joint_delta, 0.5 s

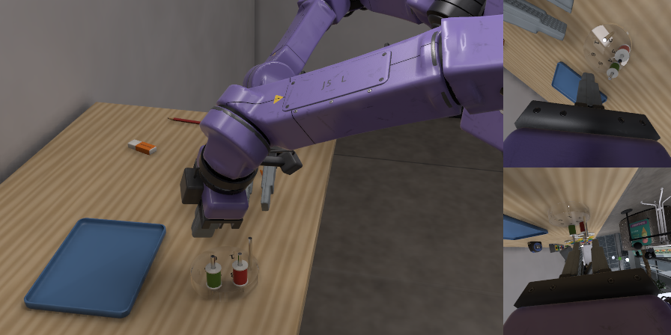R joints 129 91 28 127 118 24 119, 459 -214 99, 48 72 -51, -83 56 1, 20. L joints 112 -18 43 57 -10 -48 43, 552 -186 96, 10 -42 -90, 24 89 -39, 0. Torso joints 733. Camera 754 388 547, -37 -78 -51, -90 43 0

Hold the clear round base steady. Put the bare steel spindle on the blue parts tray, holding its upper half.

R497495492499525480477500 L500500498504497510498500
